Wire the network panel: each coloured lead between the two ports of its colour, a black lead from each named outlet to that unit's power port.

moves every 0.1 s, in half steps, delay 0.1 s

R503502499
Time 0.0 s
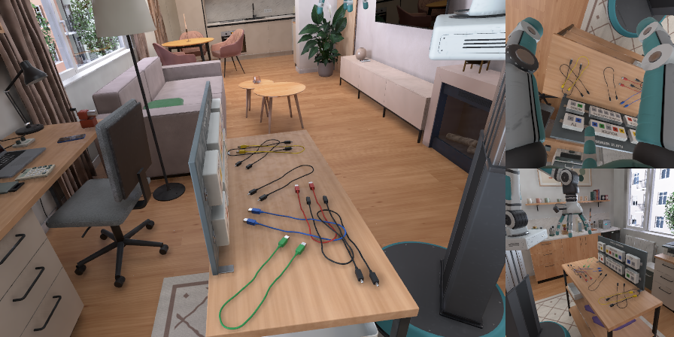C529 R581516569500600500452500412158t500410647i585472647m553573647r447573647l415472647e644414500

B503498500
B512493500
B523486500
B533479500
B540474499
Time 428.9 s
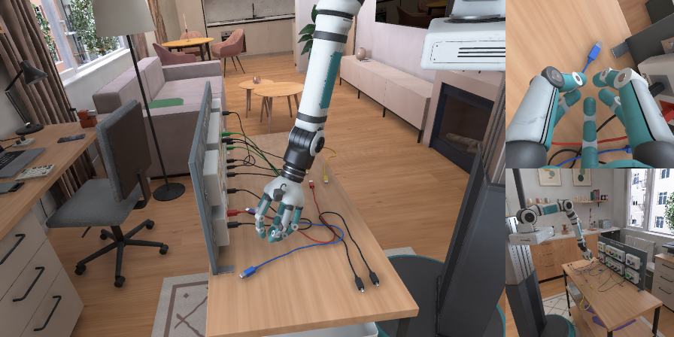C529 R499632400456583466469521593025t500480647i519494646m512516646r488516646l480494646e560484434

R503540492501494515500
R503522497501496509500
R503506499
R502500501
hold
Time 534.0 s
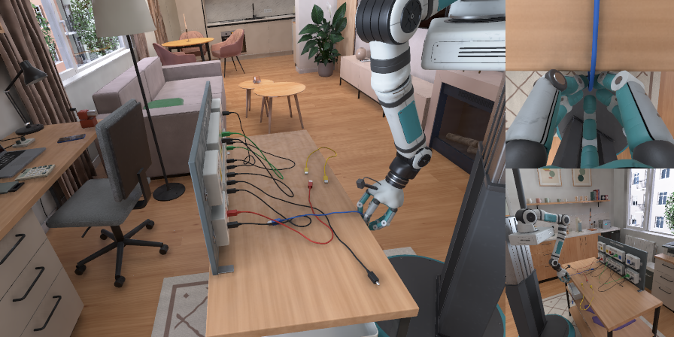C529 R577662440457590497568535564016t500484646i515495647m510513646r491513647l484495647e567516419

R499498502t500505500i495502500m497496500r503496500l506502500
Rt500503499i496502498m498497498r503496498l505502498
Rt500506497i491503495m495493495r506492495l509503495
Rt500501499i499500499m500499499r501499499l502501499
R502502501t500504498i494502497m497495498r504495497l507502497
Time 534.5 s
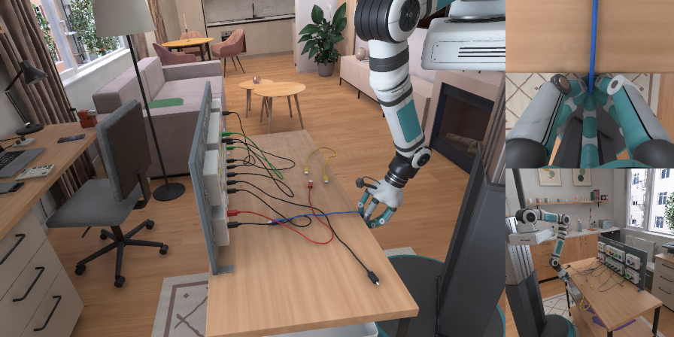C529 R576662440457590497568535564006t500489646i510497646m507509645r494509646l490497646e566515420

Rt500508496i489504494m493491494r507490493l512504493
Rt500511494i485505491m491488491r509487490l516505490
Rr509488491
hold
hold
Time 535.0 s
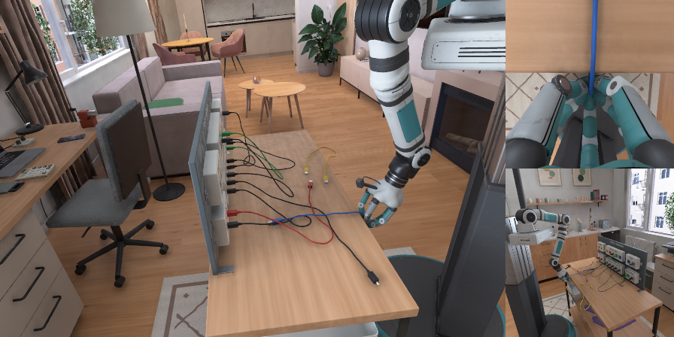C529 R577662440457590497568535564002t500491645i509497645m506508645r495508646l491497646e566515420

hold
hold
hold
hold
R504502501
R504500501
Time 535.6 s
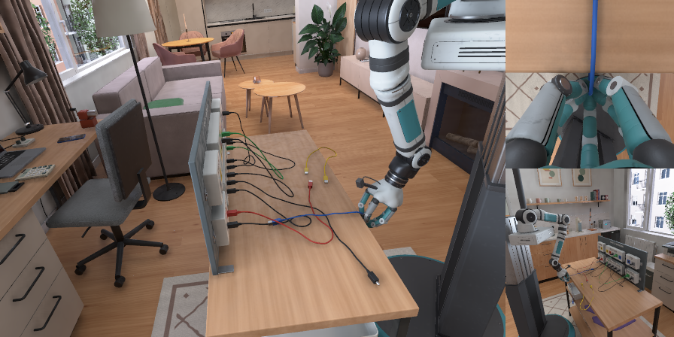C529 R577662440457590497568535564002t500491645i509497645m506508645r495508646l491497646e566515420

R504492501
R502482501501500498500
R504474501
R504466501501500496500
R502460501503500492500
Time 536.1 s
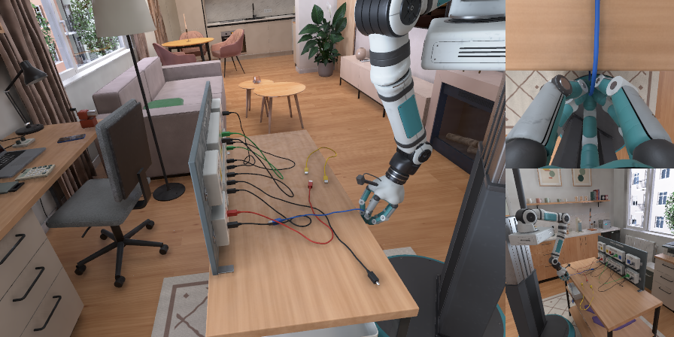C529 R577658440457590497569534564002t500491645i509497645m506508645r495508646l491497646e566511419

R498454499502502488500
R498446499502504484500
R496440499502504484500
R496438499502504484500
R496436499502502484500
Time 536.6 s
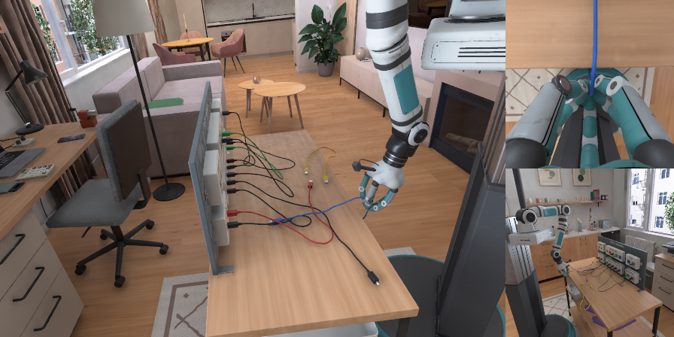C529 R577644440468595500574525563002t500491645i509497645m506508645r495508646l491497646e564492422

R496434499501502485500
R498434499501502485500
R498436499501500485500
R500436500501500485500
R501434498500500487500
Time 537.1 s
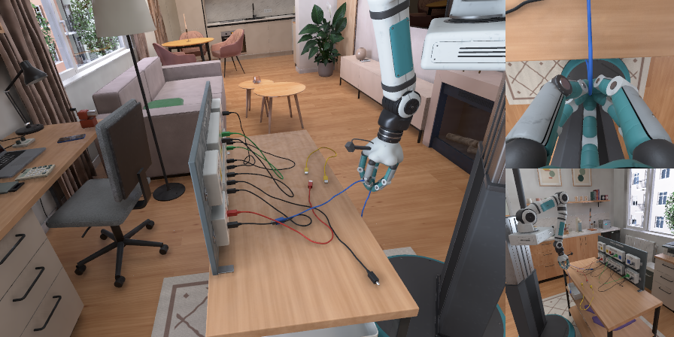C529 R576626439482598501577513562002t500491645i509497645m506508645r495508646l491497646e567466429

R501434498498500487500
R502436501498500487500
R504436501500498487500
R504436499500496489500
R504436499500498489500
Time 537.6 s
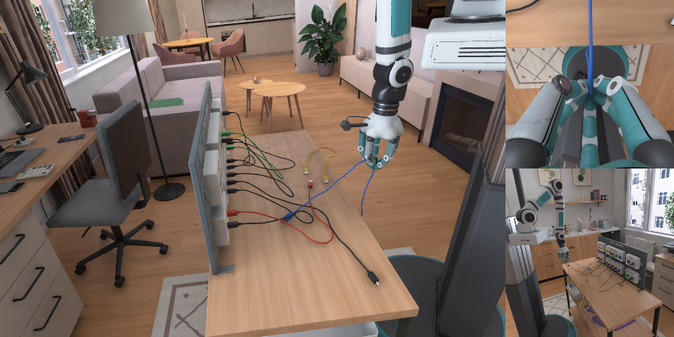C529 R576607439494600501578504563002t500491645i509497645m506508645r495508646l491497646e578444438

R504436501500498489500
R503436503499496491500
R504438506499496491500
R502436505499496491500
R501436504501496492500
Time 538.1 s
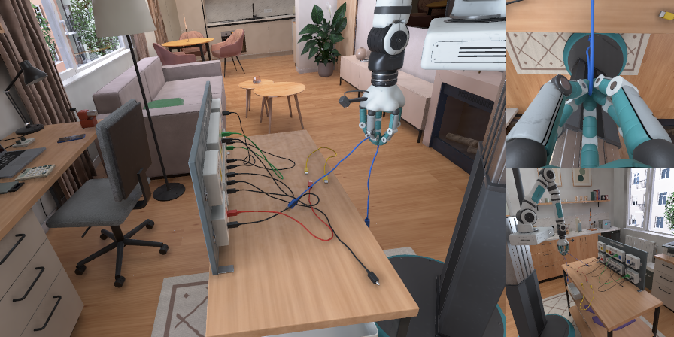C529 R577589439503600500576498565002t500491645i509497645m506508645r495508646l491497646e594428447

R498436506501496492500
R495436507501496492500
R493436508502496490500
R490438511502498490500
R483438513502498490500
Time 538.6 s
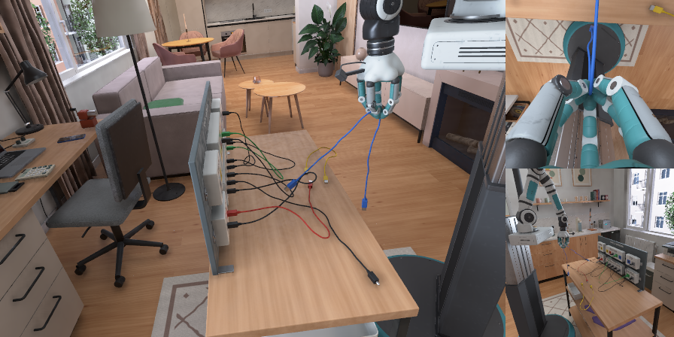C529 R576571440511599500573491568002t500491645i509497645m506508645r495508646l491497646e611418454

R478444513502498490500
R473450516502500490500
R470458517503502491500
R468466518503504491500
R470476517502504494500
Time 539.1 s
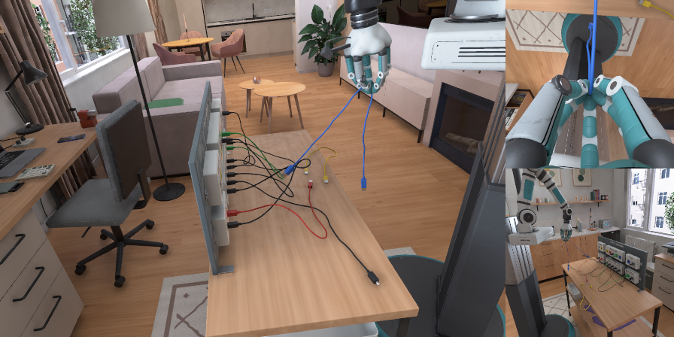C529 R570556444520598502572484568002t500491645i509497645m506508645r495508646l491497646e618415459

R473484516500504500500
R478490513499506504500
R483492511
R491496507501502503500
hold
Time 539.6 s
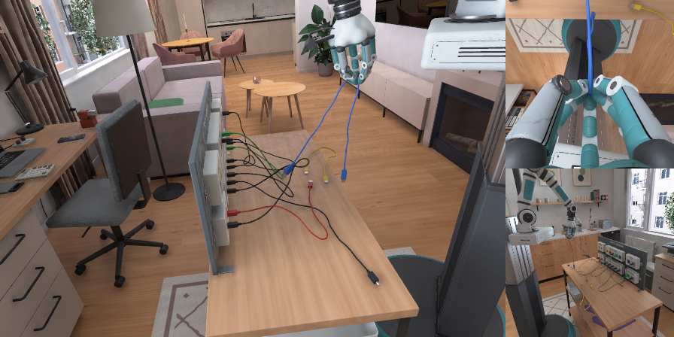C529 R562551448522598501574483565002t500491645i509497645m506508645r495508646l491497646e616415460

hold
hold
hold
hold
hold
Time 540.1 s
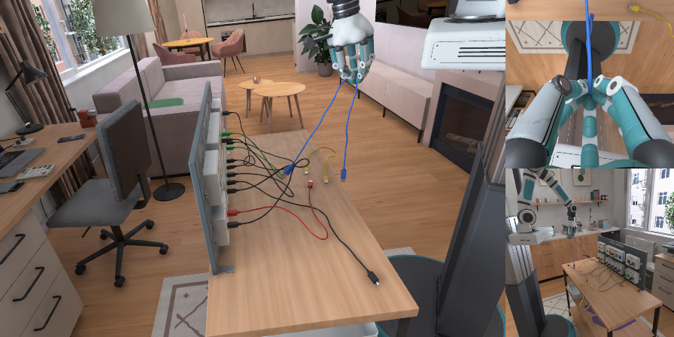C529 R562551448521598502575483564002t500491645i509497645m506508645r495508646l491497646e616415460

hold
hold
hold
hold
hold
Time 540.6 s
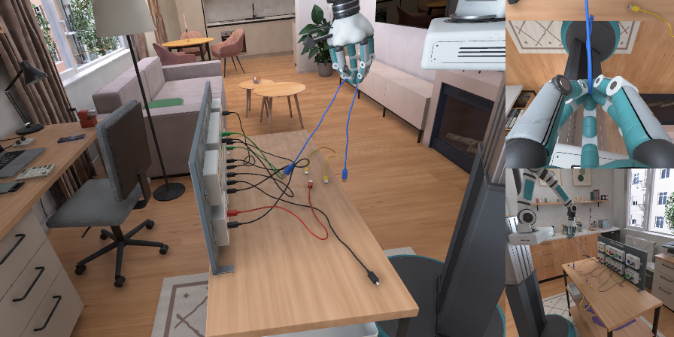C529 R562551448521598502575483564002t500491645i509497645m506508645r495508646l491497646e616415460

hold
hold
hold
R493502502499498502500
R482502504499494504500
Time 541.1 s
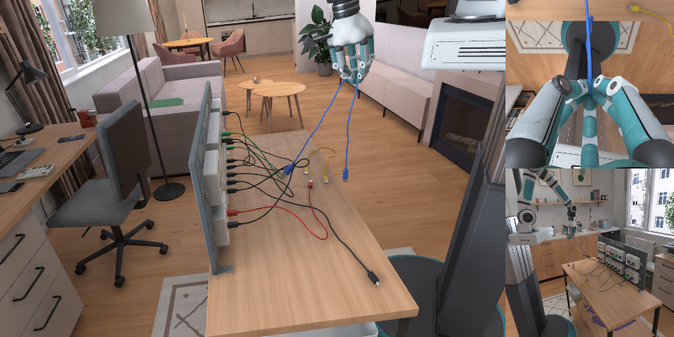C529 R562551448521598502575483564002t500491645i509497645m506508645r495508646l491497646e616415460

R473502505498488506500
R468502505498484506500
R464500506497482508500
R457500508497480509500
R450502508497476509500
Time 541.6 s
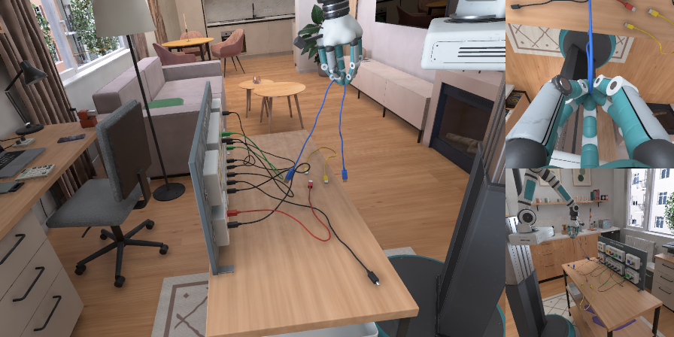C529 R553551449516599502567487573002t500491645i509497645m506508645r495508646l491497646e613416460

R447502506497474509500
R445500505496472511500
R445500505496474511500
R447502506496476511500
R449502505497478509500
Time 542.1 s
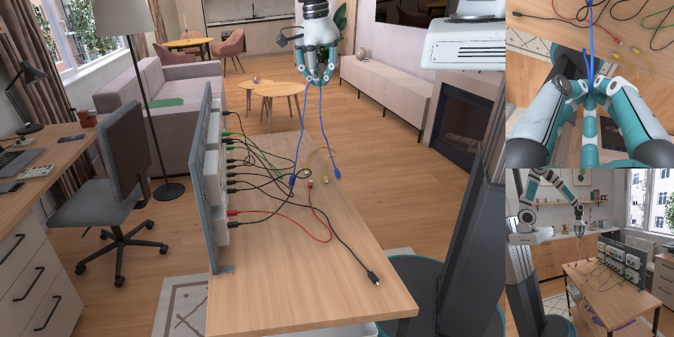C529 R538551450507600501549495587002t500491645i509497645m506508645r495508646l491497646e607419460

R452500504497482508500
R456500503499486508500
R463500502
R472500501499496502500
R478500503
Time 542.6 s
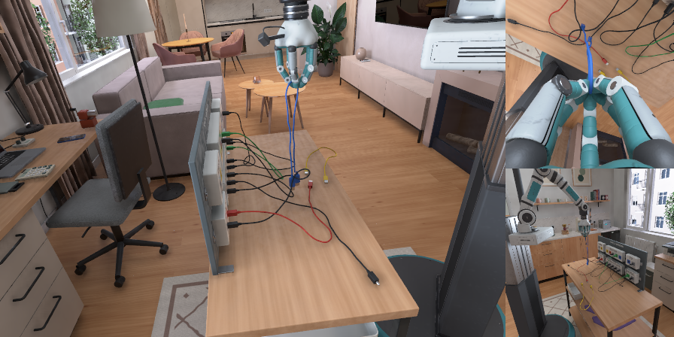C529 R524551451500600500535500594002t500491645i509497645m506508645r495508646l491497646e600422460

R484500503
R493502502
hold
R504500501
hold
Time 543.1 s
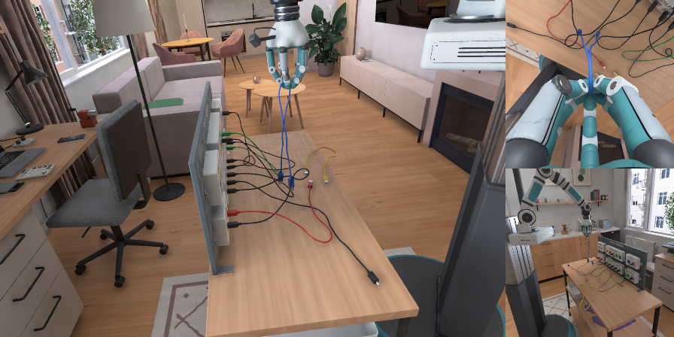C529 R520551451500600500534500594002t500491645i509497645m506508645r495508646l491497646e597423460

hold
hold
hold
hold
hold
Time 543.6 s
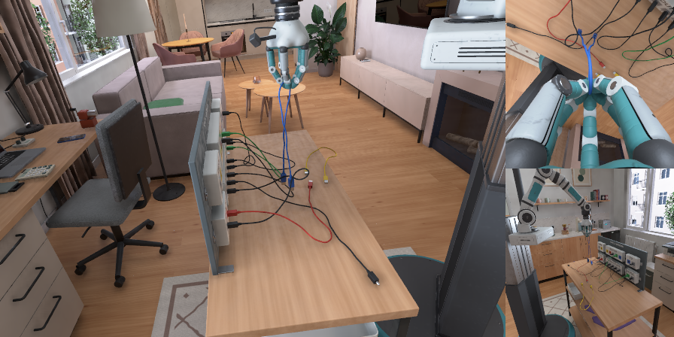C529 R520551451500600500534500594002t500491645i509497645m506508645r495508646l491497646e597423460

hold
hold
hold
hold
hold
